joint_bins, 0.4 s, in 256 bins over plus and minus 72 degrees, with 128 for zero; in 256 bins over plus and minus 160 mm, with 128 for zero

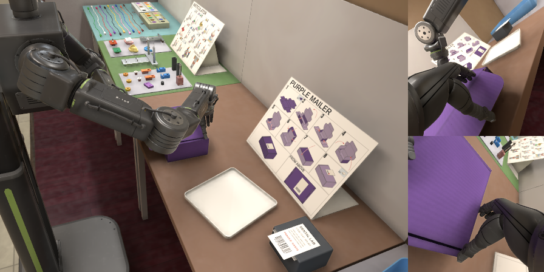R joints 63 29 -80 83 69 -57 -26, 556 -71 73, 11 -24 -96, 28 94 -21, 81, tips 12 -11 103, 18 89 104, 3 89 106, -11 90 102, -24 87 86. L joints 31 33 -84 124 -18 -57 64, 372 -47 72, 33 -25 -91, -72 56 -42, 81, tips 16 7 103, 18 -89 104, 3 -89 105, -11 -90 102, -24 -88 86. Torso joints 772. Base. Camera 122 -1001 807, 34 73 -59, 92 -38 6

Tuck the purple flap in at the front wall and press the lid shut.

128 128 128 128 128 128 128 255 128 128 128 128 128 128 128 128 128 128 128 128 128 128 128 128 128 128 128 127 128 128 255 128 131 128 128 128 128 128 128 128 128 128 128 128 128 128 128 128 128 128
